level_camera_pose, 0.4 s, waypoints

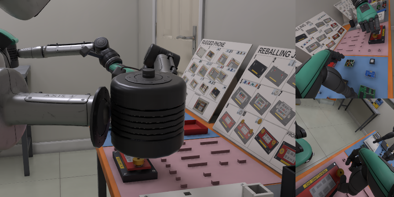R -49 274 828, 0 100 -1, -64 1 77, 17, tips 17 24 106, 17 69 107, 7 43 75, -10 40 66, -21 39 59. L -66 246 1072, 7 96 -29, -79 23 57, 96, tips 15 12 123, 21 -106 124, 4 -106 125, -13 -107 122, -28 -104 102. Base. Camera 335, 0 21 98, 100 0 0
R488569457500600499436501577017t500500500i500500500m500500500r500500500l500500500 L484561518507596471421523557096t500500500i500500500m500500500r500500500l500500500 B500500500

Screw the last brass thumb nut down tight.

R488572457500600500400500497018r500500499l500499500 L483561518507596471421523557096
